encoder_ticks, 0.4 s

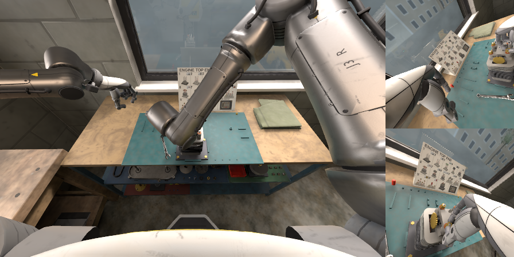R joints 116 20 -112 128 75 -82 168, 493 29 211, 5 0 -100, 81 -59 4, 1, tips 18 38 122, 19 62 123, 7 47 73, -11 44 64. L joints 85 89 -89 129 77 -40 31, 581 287 297, 0 0 -100, -81 58 0, 13, tips 16 -30 123, 18 -72 124, 7 -47 80, -11 -44 71. Torso joints 825. Base. Head 0 50. Camera 132 3 669, 64 0 -77, 0 -100 0
3366,2274,774,3505,2903,1118,3960,1,18,38,122,19,62,123,7,47,73,-11,44,64,3016,3063,1030,3519,2921,1596,2403,13,16,-30,123,18,-72,124,7,-47,80,-11,-44,71,825,0,0,2048,2047,2617

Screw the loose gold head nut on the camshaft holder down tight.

3364,2273,773,3505,2901,1118,3961,9,17,33,122,18,69,123,6,47,79,-11,43,71,3016,3064,1030,3520,2922,1596,2403,13,16,-30,123,18,-72,124,7,-47,80,-11,-44,71,825,0,0,2048,2047,2617
